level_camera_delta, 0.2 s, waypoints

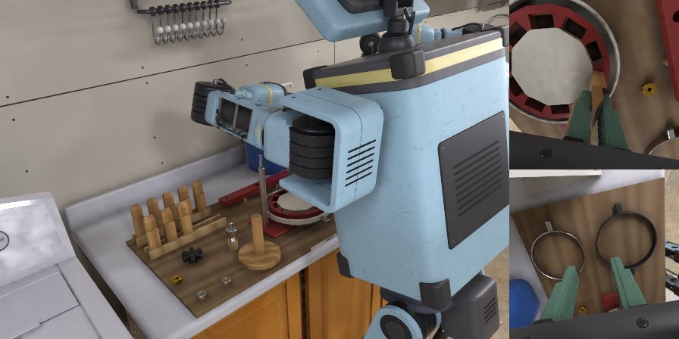R 355 420 1377, 0 100 -1, 63 -1 -77, 38. L 79 547 1176, 0 100 1, -5 -1 100, 10. Base. Camera 679, -3 42 91, 100 8 0

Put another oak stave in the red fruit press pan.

R500500500 L500500499500500500520 B500500500
